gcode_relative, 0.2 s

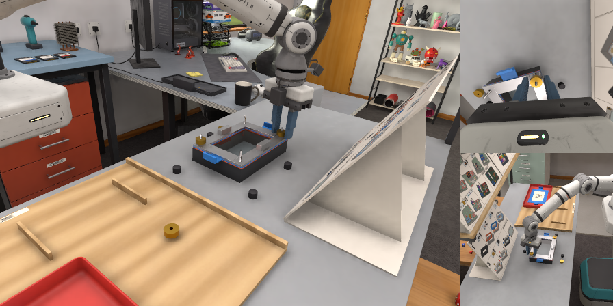R 639 441 59, 0 0 -100, 95 -31 0, 32. Base. Camera 881 -238 369, -44 77 -47, 85 52 6

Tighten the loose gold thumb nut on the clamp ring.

G91 G1 X0.2 Y0.1 Z0.4 A0.0 B0.0 C24.9 S32.1
